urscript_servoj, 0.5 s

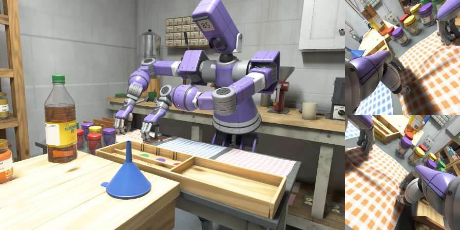R joints 56 96 -55 120 56 -35 41, 416 -388 16, -4 0 -100, 100 6 -4, 22, tips 15 29 124, 21 64 125, 4 67 125, -12 61 121. L joints 94 -11 -90 88 31 -94 90, 429 -213 21, -1 0 -100, -99 11 1, 56, tips 15 -12 124, 21 -82 125, 4 -82 125, -12 -83 122. Torso joints 416. Base. Camera 1299 480 333, -82 -54 -18, -56 83 3
servoj([0.9769, 1.6694, -0.9653, 2.0914, 0.9856, -0.6075, 0.7112]) # right
rq_move(197) # right
set_thumb([0.015, 0.029, 0.124]) # right
set_index([0.021, 0.064, 0.125]) # right
set_middle([0.004, 0.067, 0.125]) # right
set_ring([-0.012, 0.061, 0.121]) # right
servoj([1.6463, -0.1962, -1.5759, 1.5347, 0.5343, -1.6339, 1.5685]) # left
rq_move(107) # left
set_thumb([0.015, -0.012, 0.124]) # left
set_index([0.021, -0.082, 0.125]) # left
set_middle([0.004, -0.082, 0.125]) # left
set_ring([-0.012, -0.083, 0.122]) # left
set_torso([0.416])
set_base([0.000, 0.000, 0.0000])

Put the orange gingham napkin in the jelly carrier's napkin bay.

servoj([0.9771, 1.6682, -0.9645, 2.0895, 0.9880, -0.6080, 0.7086]) # right
rq_move(196) # right
set_index([0.021, 0.065, 0.125]) # right
set_ring([-0.012, 0.062, 0.121]) # right
servoj([1.6468, -0.1970, -1.6010, 1.5231, 0.5365, -1.6116, 1.5850]) # left
rq_move(106) # left
set_base([0.000, 0.000, -0.0001])
